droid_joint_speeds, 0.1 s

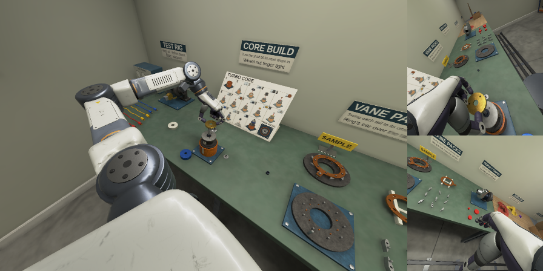R joints -43 72 88 115 90 -98 7, 342 -522 1176, 0 0 -100, 100 0 0, 96, tips 15 -12 123, 21 106 124, 4 106 125, -13 107 122, -28 104 102. L joints 95 100 -90 104 124 -77 -47, 379 449 1048, -13 -11 -99, -61 79 0, 28, tips 17 -18 107, 16 -77 108, 7 -45 62, -10 -42 56, -22 -41 51. Torso joints 709. Base. Head 57 43. Camera 95 70 1425, 40 61 -69, 84 -54 0

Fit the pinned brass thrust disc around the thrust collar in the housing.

[0.00, 0.00, 0.01, 0.01, 0.00, -0.01, 0.01, 0.00, 0.000, 0.000, 0.000, 0.000, 0.000, 0.000, 0.000, 0.000, 0.000, 0.000, 0.000, 0.000, 0.000, 0.000, 0.000, -0.02, 0.03, -0.02, -0.04, 0.01, -0.01, -0.08, 0.87, 0.000, 0.000, 0.000, 0.000, 0.000, 0.000, 0.000, 0.000, 0.000, 0.000, 0.000, 0.000, 0.000, 0.000, 0.000, 0.000, 0.000, 0.000, 0.00, 0.00, 0.00]
